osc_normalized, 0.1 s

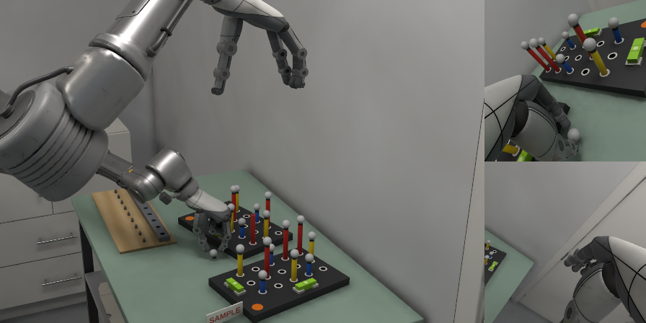R 538 -427 564, 0 0 -100, 100 0 0, 104, tips 9 -10 133, 25 112 135, 7 113 135, -11 113 131. L 641 28 37, 1 0 -100, -90 43 -1, 10, tips 16 -32 134, 17 -67 135, 7 -49 68, -11 -47 60. Base. Camera 148 -1282 792, 37 86 -36, 92 -40 0

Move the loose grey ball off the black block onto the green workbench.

[0.000, 0.000, 0.000, 0.000, 0.000, 0.000, -1.00, 0.000, 0.000, 0.000, 0.000, 0.000, 0.000, 0.000, 0.000, 0.000, 0.000, 0.000, 0.000, 0.051, 0.002, 0.089, 0.000, 0.000, 0.000, 0.72, 0.006, -0.003, 0.000, 0.006, -0.005, 0.000, 0.000, 0.000, 0.013, 0.000, 0.007, 0.019, 0.000, 0.000, 0.000]
